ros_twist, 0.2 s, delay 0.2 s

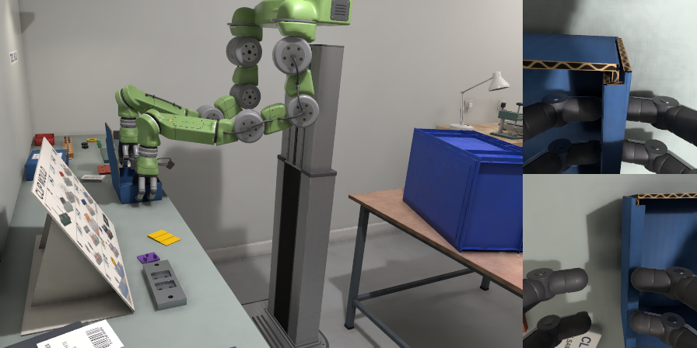R 525 -189 58, 5 1 -100, -6 100 1, 29, tips 19 -22 130, 18 23 130, -18 23 130, -18 -22 130. L 507 39 8, 14 1 -99, -6 100 0, 9, tips 18 12 126, 18 -12 125, -18 -13 127, -18 11 129. Base. Camera 683 1350 505, -40 -87 -29, -92 40 5

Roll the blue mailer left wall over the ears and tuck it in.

right_twist: {linear: {x: 0.000, y: 0.000, z: 0.000}, angular: {x: 0.00, y: 0.00, z: 0.00}}
right_gripper: {position: 0.047}
right_thumb: {thumb_x: 0.000, thumb_y: 0.000, thumb_z: 0.000}
right_index: {index_x: 0.000, index_y: 0.000, index_z: 0.000}
right_middle: {middle_x: 0.000, middle_y: 0.000, middle_z: 0.000}
right_ring: {ring_x: 0.000, ring_y: 0.000, ring_z: 0.000}
left_twist: {linear: {x: 0.009, y: -0.005, z: 0.133}, angular: {x: -0.01, y: 0.18, z: 0.00}}
left_gripper: {position: 0.029}
left_thumb: {thumb_x: 0.000, thumb_y: 0.022, thumb_z: 0.008}
left_index: {index_x: 0.000, index_y: -0.018, index_z: 0.010}
left_middle: {middle_x: 0.000, middle_y: -0.013, middle_z: 0.008}
left_ring: {ring_x: 0.000, ring_y: 0.027, ring_z: 0.003}
cmd_vel: {linear: {x: 0.000, y: 0.000}, angular: {z: 0.00}}
